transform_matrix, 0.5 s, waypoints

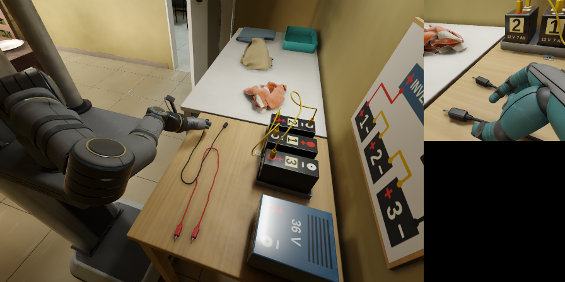R 312 340 38, -7 74 -67, 100 9 0, 20, tips 13 17 105, 13 62 105, 5 36 62. Base. Camera 532 -217 545, -22 67 -71, 95 32 2
matrix: -0.062 0.996 -0.071 0.312 0.667 0.094 0.739 0.340 0.743 -0.001 -0.670 0.038; gripper: 0.020; thumb: 0.013 0.017 0.105; index: 0.013 0.062 0.105; middle: 0.005 0.036 0.062
base: 0.000 0.000 0.000

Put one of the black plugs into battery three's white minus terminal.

matrix: -0.075 0.994 -0.084 0.311 0.666 0.113 0.737 0.376 0.742 -0.001 -0.670 0.018; gripper: 0.008; thumb: 0.013 0.026 0.105; index: 0.013 0.052 0.106
